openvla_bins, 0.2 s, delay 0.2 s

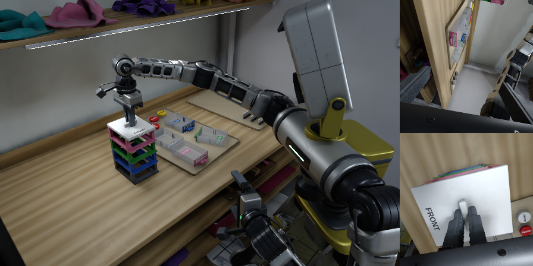R -244 -38 1042, -1 85 53, -70 -39 60, 9. L 101 170 846, -25 -36 90, -3 -92 -38, 110. Base. Camera 738, 1 -85 -53

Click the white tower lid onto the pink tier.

128 129 129 128 128 128 14 128 128 128 128 128 128 255 128 128 128
